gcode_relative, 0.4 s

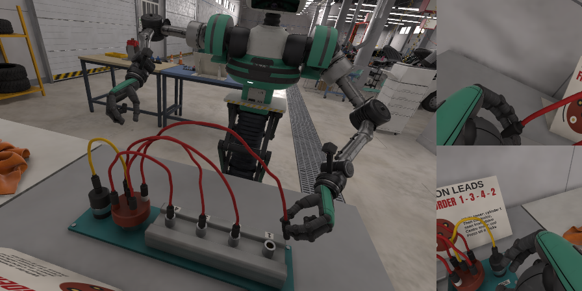R 487 -335 257, 40 53 -75, 80 -61 0, 25, tips 15 27 124, 24 67 126, 6 67 125, -10 40 66, -21 39 60. L 612 174 150, 41 -79 -46, -89 -46 -1, 13, tips 15 -34 123, 23 -61 125, 7 -61 125, -10 -43 56, -22 -42 51. Base. Camera 992 69 523, -86 -19 -48, -28 95 11

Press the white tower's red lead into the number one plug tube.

T1 G91 G1 X0.0 Y0.0 Z0.0 A0.0 B0.0 C0.0 S24.7
T2 G91 G1 X1.6 Y-4.6 Z-3.7 A0.0 B0.0 C0.0 S0.0
